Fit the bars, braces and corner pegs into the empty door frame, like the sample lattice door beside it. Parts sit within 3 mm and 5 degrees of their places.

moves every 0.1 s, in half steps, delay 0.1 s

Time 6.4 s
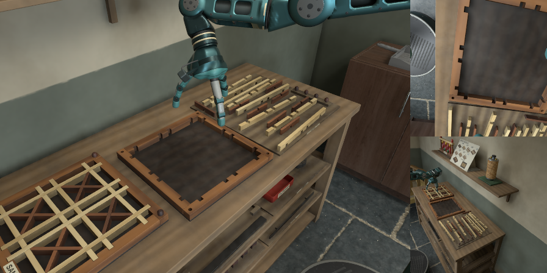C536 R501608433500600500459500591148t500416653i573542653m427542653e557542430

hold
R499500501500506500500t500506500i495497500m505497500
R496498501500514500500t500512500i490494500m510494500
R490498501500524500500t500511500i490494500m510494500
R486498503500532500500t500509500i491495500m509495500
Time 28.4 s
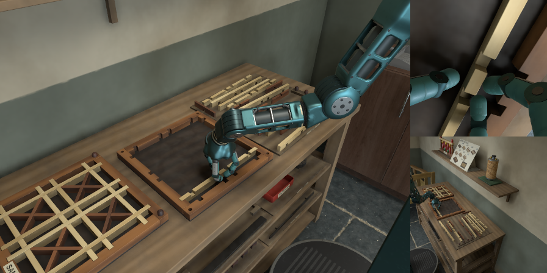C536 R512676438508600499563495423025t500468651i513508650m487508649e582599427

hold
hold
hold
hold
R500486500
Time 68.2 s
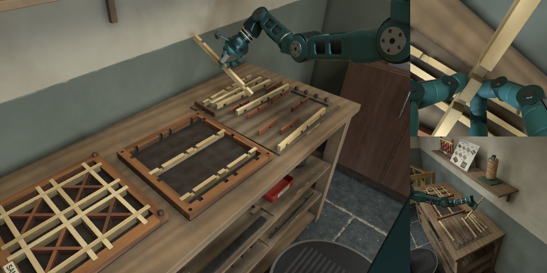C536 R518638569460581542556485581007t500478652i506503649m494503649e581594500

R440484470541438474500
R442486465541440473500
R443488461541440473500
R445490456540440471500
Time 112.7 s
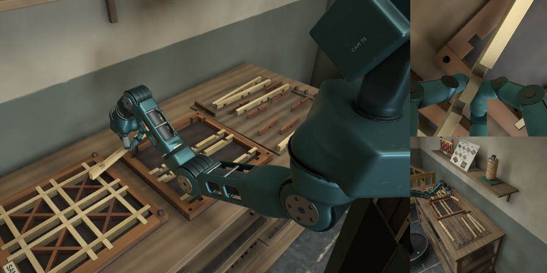C536 R440662461500598520587509451007t500478651i506503648m494503648e495641402

R578512572498522496500
R578512572498520496500
R575512570498520496500
R567512561500518497500
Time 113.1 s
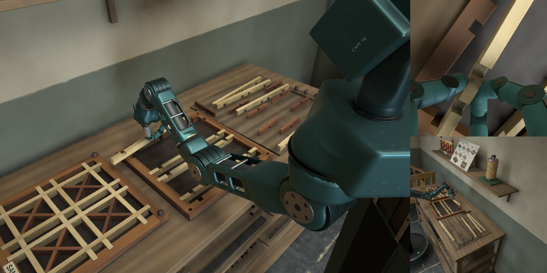C536 R457665477506598517578506438007t500478651i506503648m494503648e503639409

R555512549498514499500
R538512535498510499500
R526508526500508497500
R513504513501504498500
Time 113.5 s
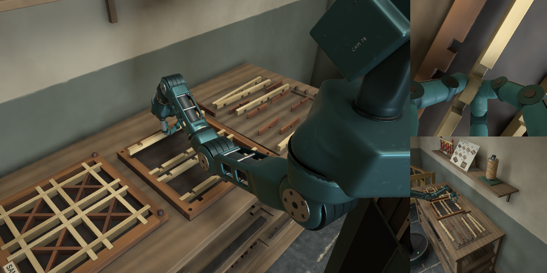C536 R469668487509598515571504430007t500478651i506503648m494503648e508636415

hold
hold
hold
hold
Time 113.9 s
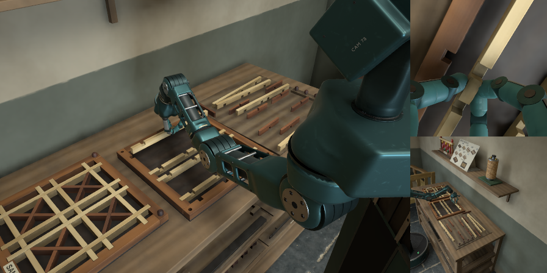C536 R470668489510598515570503429007t500478651i506503648m494503648e509636415

R493506492
R488510486501500498500
R490508487
R495502493501500498500
hold
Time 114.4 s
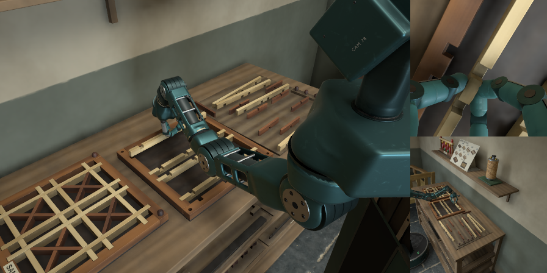C536 R469670487511598515570503429007t500478651i506503648m494503648e508638414

hold
R502500501
R500502500
R500504500
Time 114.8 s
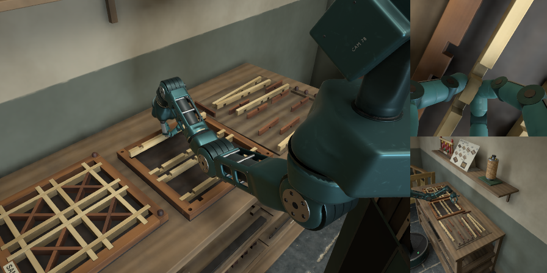C536 R469670487511598516570503429007t500478651i506503648m494503648e508638414

R500508500
R500510500
R500512500
R501508498
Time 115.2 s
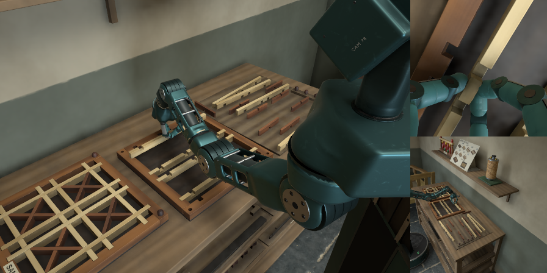C536 R469672487511598516570503429007t500478651i506503648m494503648e508638413

hold
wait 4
R500498500
hold
R500498500
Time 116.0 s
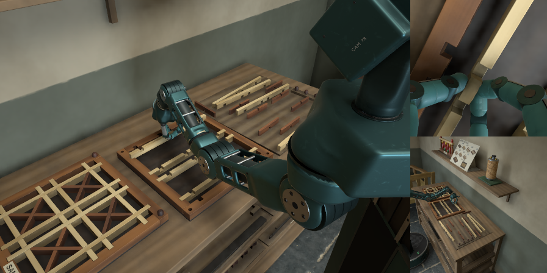C536 R469672487511598516570503429007t500478651i506503648m494503648e508639413

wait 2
R500510500
R500518500
R500522500
R500516500
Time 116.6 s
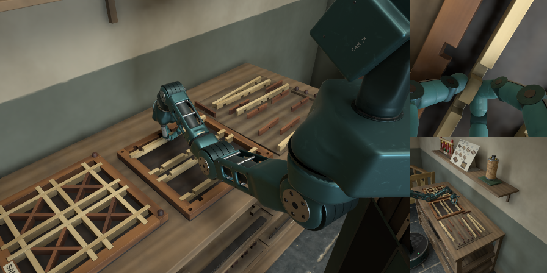C536 R469674487511598515570503429007t500478651i506503648m494503648e508640413

R501510498
hold
hold
hold
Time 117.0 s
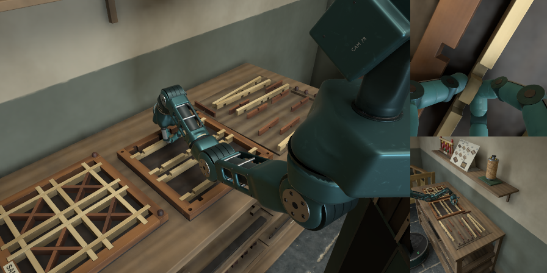C536 R469677487511598516570503429007t500478651i506503648m494503648e509641412

Rt500493500i508505504m492505504
Rt500490500
Rt500488499
Rt500493500i505503502
Rt500501501
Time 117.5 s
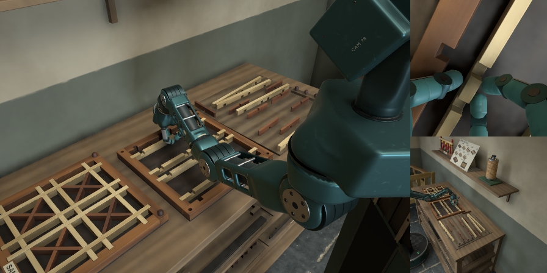C536 R469677487511598516570503429022t500470651i512507652m488507652e509641412

Rt500508502
Rt500509501
hold
hold
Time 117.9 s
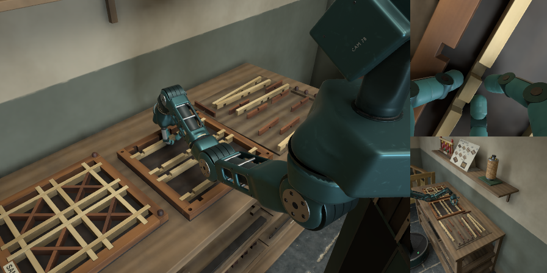C536 R469677487511598516570503429022t500474652i514508652m486508652e509641412

hold
R500474500
R497450498
R485436490500496500500
